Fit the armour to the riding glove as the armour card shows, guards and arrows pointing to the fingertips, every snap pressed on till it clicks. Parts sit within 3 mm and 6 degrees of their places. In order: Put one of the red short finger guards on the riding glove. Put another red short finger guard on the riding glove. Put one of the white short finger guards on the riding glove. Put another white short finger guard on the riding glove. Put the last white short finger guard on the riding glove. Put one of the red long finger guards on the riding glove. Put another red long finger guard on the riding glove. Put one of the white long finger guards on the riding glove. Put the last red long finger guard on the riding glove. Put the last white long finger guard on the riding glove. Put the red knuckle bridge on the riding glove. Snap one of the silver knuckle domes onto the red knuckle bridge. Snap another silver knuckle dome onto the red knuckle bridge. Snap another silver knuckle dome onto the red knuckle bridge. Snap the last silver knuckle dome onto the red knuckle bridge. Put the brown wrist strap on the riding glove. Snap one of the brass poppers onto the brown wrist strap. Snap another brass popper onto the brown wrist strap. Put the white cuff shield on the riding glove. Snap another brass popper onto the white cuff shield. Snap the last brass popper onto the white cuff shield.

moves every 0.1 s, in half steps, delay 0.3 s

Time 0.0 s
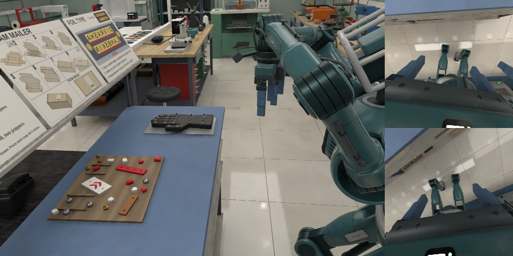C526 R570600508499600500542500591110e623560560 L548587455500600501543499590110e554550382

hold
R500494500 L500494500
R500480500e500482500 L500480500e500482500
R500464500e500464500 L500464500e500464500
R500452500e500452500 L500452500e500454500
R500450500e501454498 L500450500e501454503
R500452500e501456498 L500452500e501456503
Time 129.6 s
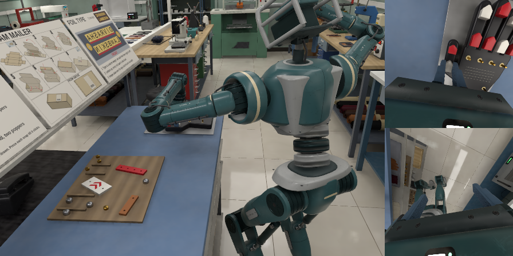C526 R628586615499600500590500543110e692566596 L475655580490599502515500599016e460615508

hold
hold
L500500500500500500510
L500500500500500500504
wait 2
L500494500
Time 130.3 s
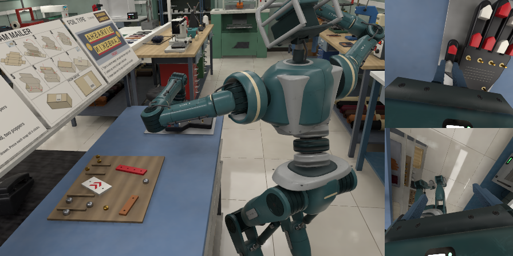C526 R628586615499600501590500543110e692566596 L475655580490599502515500599020e460615508

L500480500
L495470490
L484470465500502500500
L471476440499504497521
L458484420499504497500
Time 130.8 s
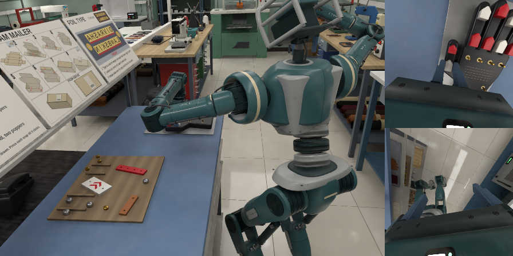C526 R628586615499600500590500543110e692566596 L475653580490599502515500599020e460614509

L455494410499506497500
L454498406499508497500
L452500405497508495500
L454500408497506495500
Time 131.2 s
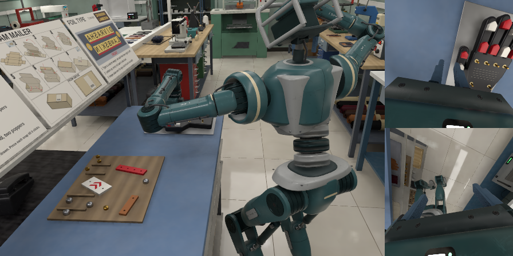C526 R628586615499600500590500543110e692566596 L470648569491600502518500598029e458609497

L454500408499506496500
L454498406499506497500
L452498405499506497500
L454500408499508497500e547444431
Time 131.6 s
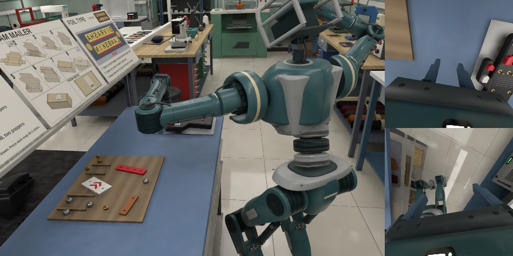C526 R628586615499600500590501543110e692566596 L460648550493600501523500597041e461599474

L452500405499508496500e548454440
L454500406499506496500e545464449
L454500406499506497500
L454502406499508497500
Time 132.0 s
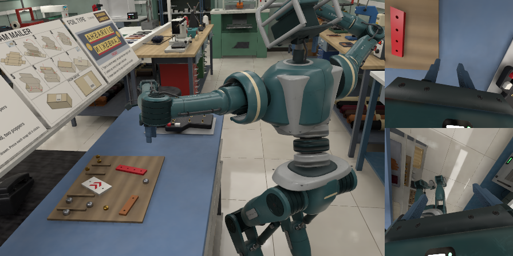C526 R628586615499600500590500543110e692566596 L450648530495600501528500596041e470585457

L456506413497508497500
L462520427499506497500
L475532448499506497500
L486534470499506497500
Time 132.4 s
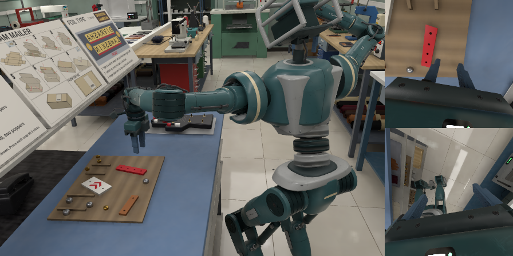C526 R628586615499600501590500543110e692566596 L441648510498600501533500594041e480578447

L495528488
L499518497
L500510500500500500500
hold
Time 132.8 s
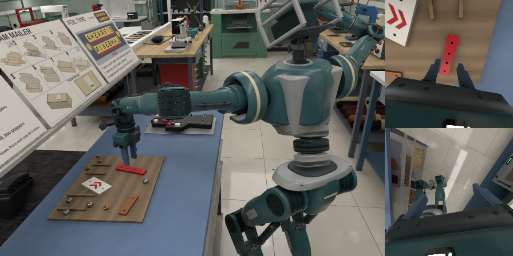C526 R628586615499600500590500543110e692566596 L435653499500600500537500593041e483576444

hold
hold
L500506500
L500512500
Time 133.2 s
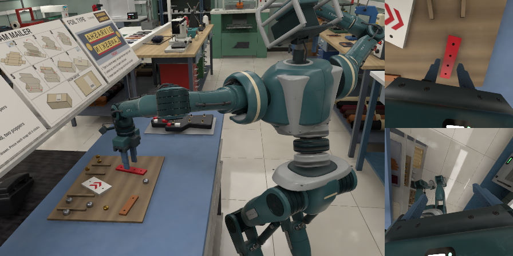C526 R628586615499600500590500543110e692566596 L435656498500600500538500593041e482577445

L500518500
L500522500
L500520500
L500516500
L500510500
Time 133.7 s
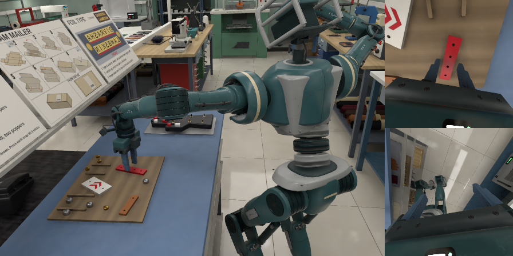C526 R628586615499600500590500543110e692566596 L435658498500600500538500593041e481577445

L500506500
hold
hold
L500500500500500500477
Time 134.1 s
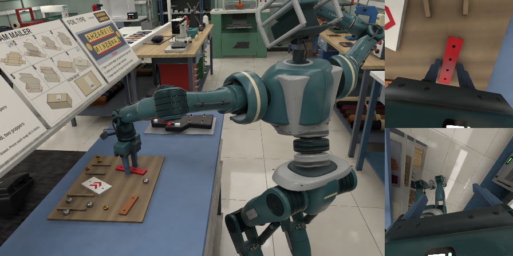C526 R628586615499600500590500543110e692566596 L435662498500600500538500593041e480578446

hold
hold
hold
hold
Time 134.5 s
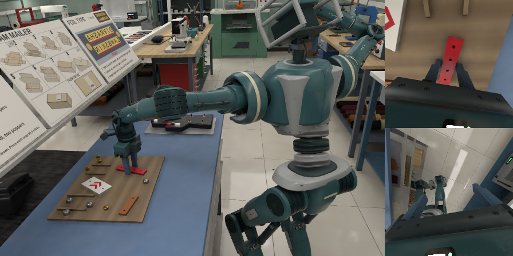C526 R628586615499600500590500543110e692566596 L435662499500600500538500593040e480578446

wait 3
L500486500
L501470503500502500500
L504450514500510500500
L511438531500518500500
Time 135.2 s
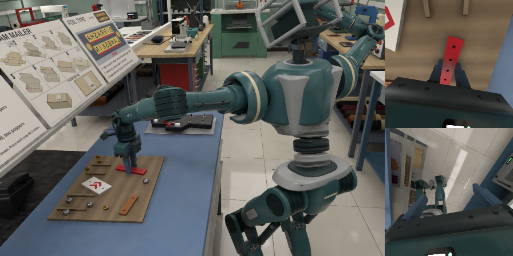C526 R628586615499600500590500543110e692566596 L435662498500600500538500593029e480578446

L520446561500526500500
L533464588501532498500
L539484609501536498500
L542496618500536500500
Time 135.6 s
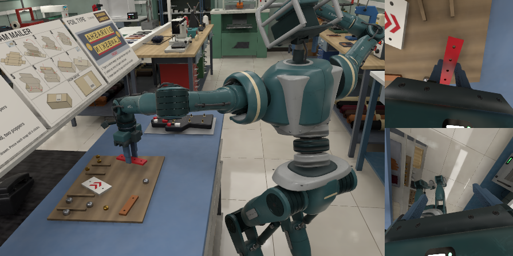C526 R628586615499600501590500543110e692566596 L436653501500600500544500590029e482577445

L545500623500536500500
L545500623500536500500
L543500623503536499500
L543502623503536499500
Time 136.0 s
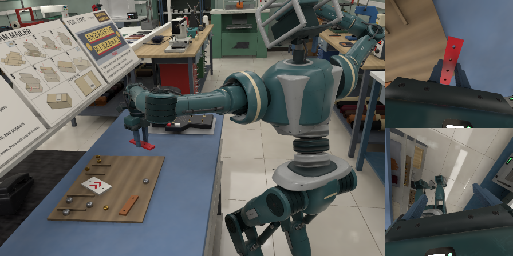C526 R628586615499600501590500543110e692566596 L445648526500600500567500574029e473583454

L545502621500536500500e465570617
L545500623500536500500
L544498625502536501500
L545502621502536501500
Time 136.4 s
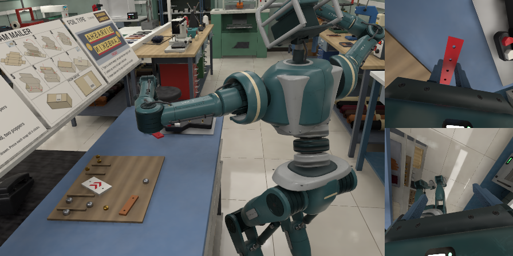C526 R628586615499600501590500543110e692566596 L454648551501600501584499554029e461598473

L543502615502536501500
L540500605502536501500
L534500593502536501500
L529500581502536501500
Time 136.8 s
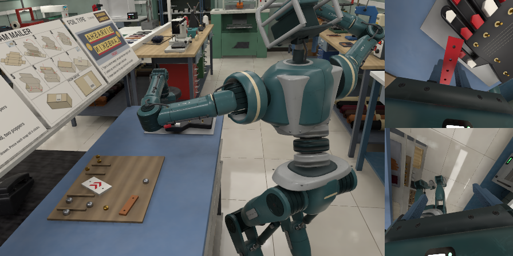C526 R628586615499600501590500543110e692566596 L463648577501600500595499531029e458610500

L524500564502534501500
L518502550500534500500
L511502533500528500500
L507504519503520499500
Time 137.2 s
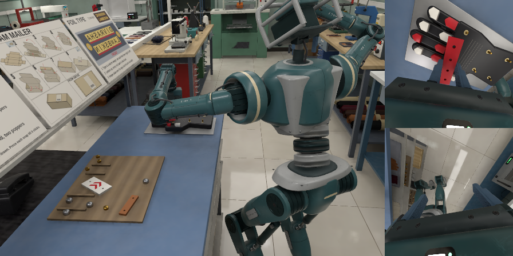C526 R628586615499600501590500543110e692566596 L470648596501600501600499505029e462612521

L502506507503512499500
L501506503
L500504500
L500504500
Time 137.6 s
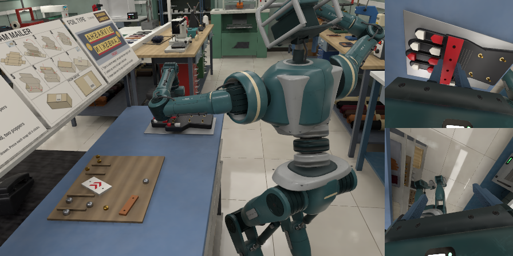C526 R628586615499600500590500543110e692566596 L472648602501600501599499488029e465612528

hold
hold
hold
L500502500499500502500
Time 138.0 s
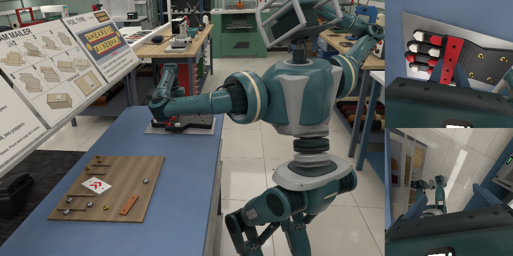C526 R628586615499600500590500543110e692566596 L472649602501600501599499485029e465613528

L500506500
L501510498499500502500
L501512498
L500512500
L500512500
L500512500
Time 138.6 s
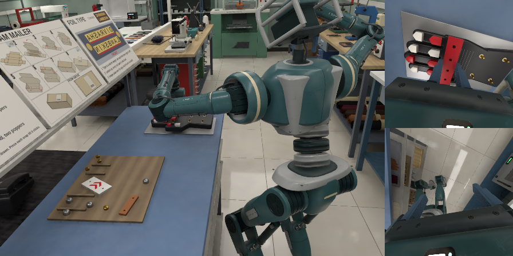C526 R628586615499600500590500543110e692566596 L472650602500600501599500485029e465613528

L500512500
L500512500e498496499
L500512500
L500510500
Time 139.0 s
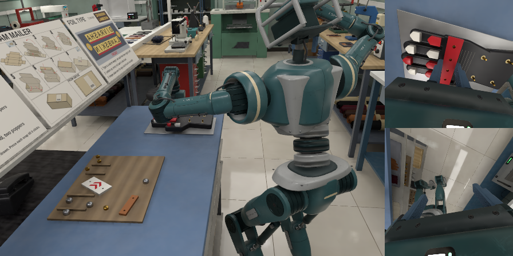C526 R628586615499600500590500543110e692566596 L472653602500600501599500485029e465614528

L500508500
hold
L500500500500500500500
hold
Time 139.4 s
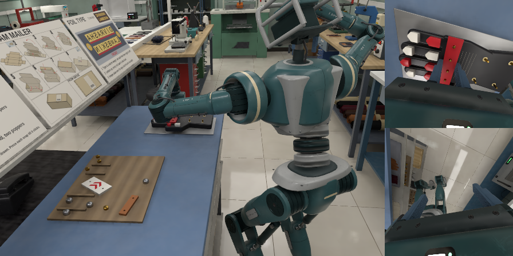C526 R628586615499600500590500543110e692566596 L472655602500600501599500486029e465614527

hold
hold
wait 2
L500500500500500500510
L500500500500500500506
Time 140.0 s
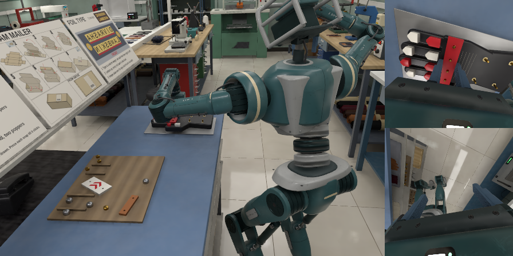C526 R628586615499600500590500543110e692566596 L472655602500600501599500486029e465614527

hold
hold
L496500501500500500500
L496490501
L498476499
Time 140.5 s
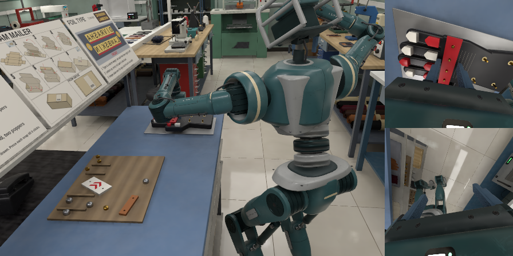C526 R628586615499600501590500543110e692566596 L473655602500600501599500485038e465614528

L495466477
L490464446
L484478413
L481490395500500500497
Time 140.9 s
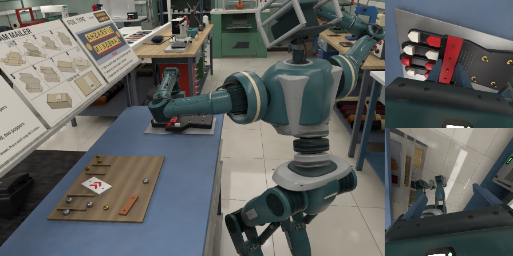C526 R628586615499600500590500543110e692566596 L472653602500600500599500485034e465613528

L479496380498500499497
L478498371
L477500367
L477500367
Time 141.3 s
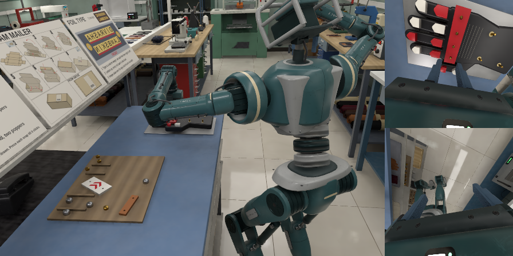C526 R628586615499600500590501544110e692566596 L469648586499600501599501485032e460611513

L477500367
L477500367
L477500367
L479500367e572416380
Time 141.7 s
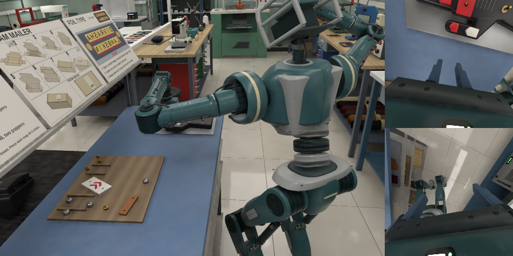C526 R628586615499600500590501543110e692566596 L465648559499600501599501485032e459604484

L477498367499500497500e582426394
L477498369
L477500367
L479500369
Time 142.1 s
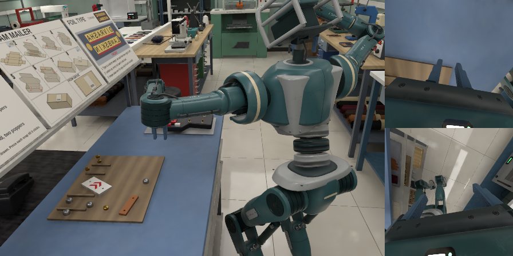C526 R628586615499600500590501543110e692566596 L460648534499600500599501485032e470586456

L479500374
L479500382
L483510400
L486522418e538504480
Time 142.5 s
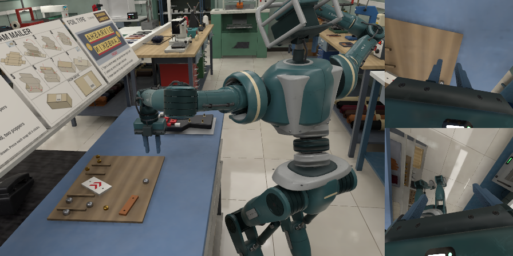C526 R628586615499600500590500543110e692566596 L455648503500600501599500485032e490574439

L491530449
L495532475
L498526493
L499516497
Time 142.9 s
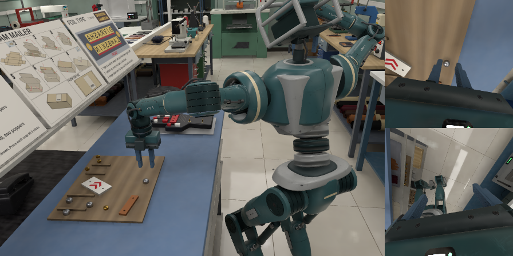C526 R628586615499600500590501543110e692566596 L451650482500600501599500485032e503571432

hold
hold
hold
L501502498
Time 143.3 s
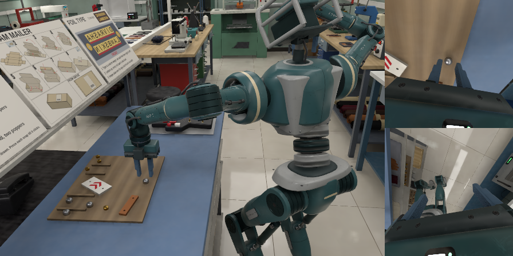C526 R628586615499600500590500543110e692566596 L451655479500600500599500485032e503572432

L499504496
L500508494
L499512496
L499516496
L499520497
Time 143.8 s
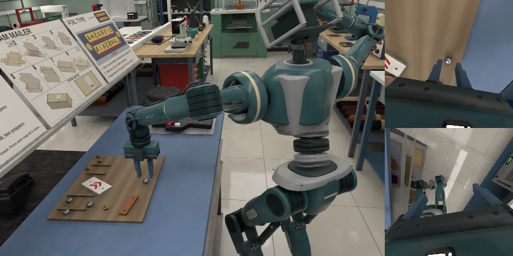C526 R628586615499600500590500543110e692566596 L450656478500600500599500485032e503572432

L500520500
L499516502
L500510500
hold
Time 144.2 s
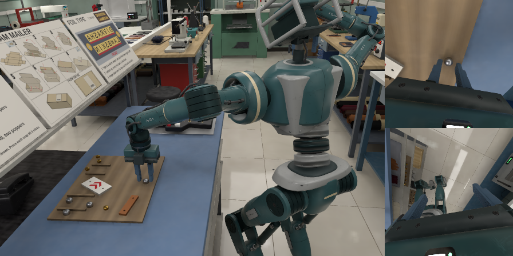C526 R628586615499600500590500543110e692566596 L450660477500600500599500485032e502573432

hold
L500500500500500500478
hold
hold
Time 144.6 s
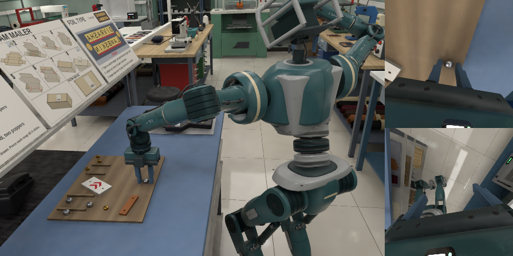C526 R628586615499600500590500543110e692566596 L450661477500600500599500485032e501573432

hold
hold
hold
L500486500
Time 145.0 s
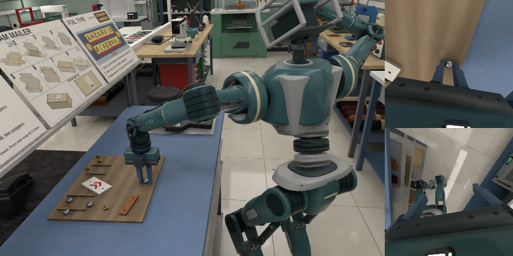C526 R628586615499600500590500543110e692566596 L450661477500600500599500485021e501573432

L501470503
L504450514
L505438531
L510444562e482498511
L515460591
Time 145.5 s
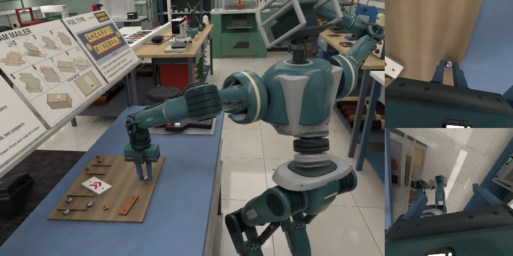C526 R628586615499600500590500543110e692566596 L451657478500600500599500485021e502572432

L519480613
L520494622
L522500629
L520502628
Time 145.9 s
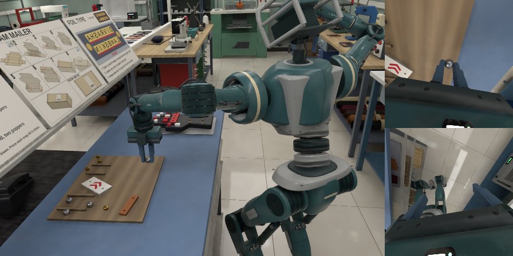C526 R628586615499600501590500543110e692566596 L453647490499600500599500485021e499571434

L522502629
L522502629
L522500629
L520500628
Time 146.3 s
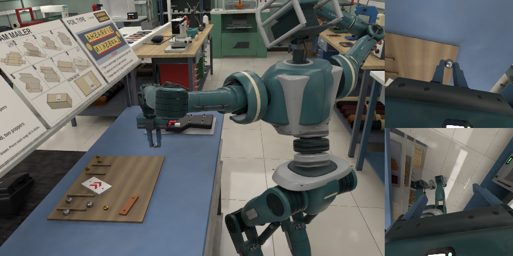C526 R628586615499600501590500543110e692566596 L458647519500600500599500485021e481577446

L522502629
L521502631e461584641
L523500631
L524500629
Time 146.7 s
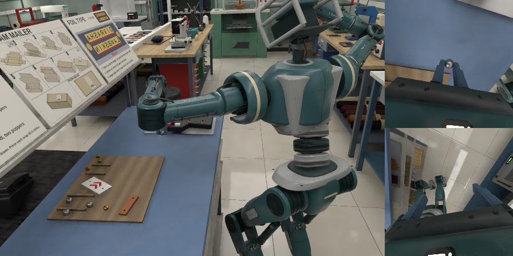C526 R628586615499600501590500543110e692566596 L462647546501600500599499485021e464594467

L525502627
L523502627e513512630
L522500622501500503500e520494622
L519500613e526492609
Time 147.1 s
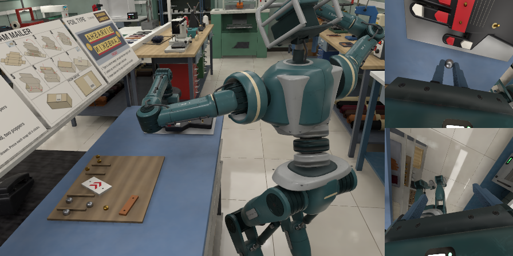C526 R628586615499600501590500543110e692566596 L467647573501600500599499485021e458609496

L517502598
L514502586
L510500568
L507502551
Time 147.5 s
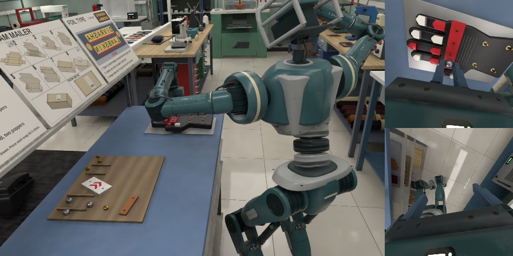C526 R628586615499600501590500543110e692566596 L472647597500600499599500486021e462610523

L504502533
L504504520
L501506511
L499506504
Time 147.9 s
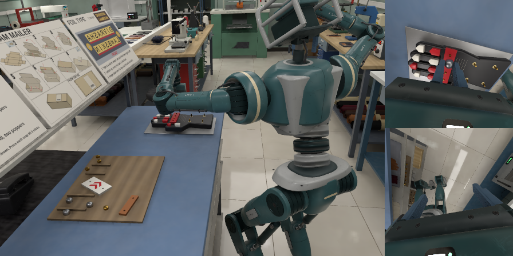C526 R628586615499600501590500544110e692566596 L474647610500600500599500486021e468609537

L498506499
hold
hold
hold
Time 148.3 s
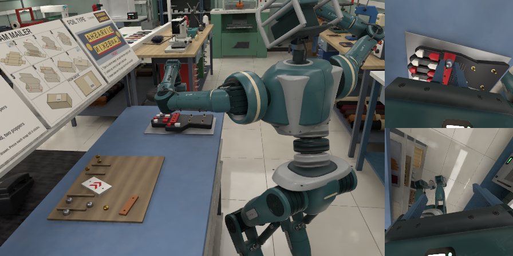C526 R628586615499600500590500544110e692566596 L474648612500600500599500485021e470609539

hold
L500506500
L501510498
L501514498
L500514500
L500514500
